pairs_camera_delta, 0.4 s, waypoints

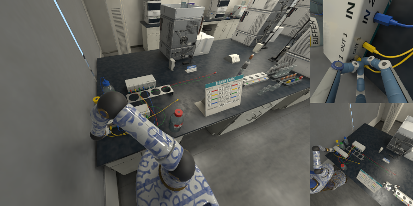R -395 209 809, -31 16 94, 12 99 -12, 0, tips 0 -2 138, 10 3 144, -10 3 144. Base. Camera 796, 0 -66 -75

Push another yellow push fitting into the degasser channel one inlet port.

position x=+21 y=-22 z=-30 rotation rx=+0.0 ry=+0.7 rz=+0.7 grip=+35 thumb thumb_x=+0 thumb_y=-26 thumb_z=+10 index index_x=+11 index_y=+10 index_z=+3 middle middle_x=-12 middle_y=+10 middle_z=+3 | base forward=+0 left=+0 turn_left=+0.0
